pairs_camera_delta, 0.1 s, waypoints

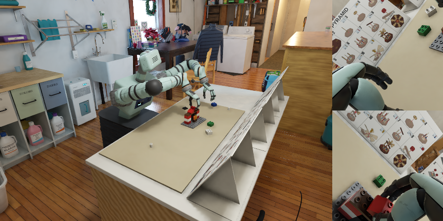R 182 -22 1371, 0 91 41, 75 27 -61, 25, tips 13 19 104, 20 57 105, 5 57 105. L 304 -88 1523, 2 91 41, -70 -28 66, 48, tips 13 -9 104, 20 -69 105, 5 -70 105. Base. Camera 1459, -2 -91 -41

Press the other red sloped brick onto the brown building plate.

R: position x=-2 y=+2 z=+0 rotation rx=+0.7 ry=-0.3 rz=-1.2 grip=-14 thumb thumb_x=+4 thumb_y=+33 thumb_z=-13 index index_x=-2 index_y=-18 index_z=-6 middle middle_x=+0 middle_y=-15 middle_z=-6 | L: position x=+0 y=-1 z=+0 rotation rx=+0.3 ry=-0.1 rz=-0.1 thumb thumb_x=+0 thumb_y=+0 thumb_z=+0 index index_x=+0 index_y=-1 index_z=+0 middle middle_x=+0 middle_y=+0 middle_z=+0 | base forward=+0 left=-1 turn_left=+0.0
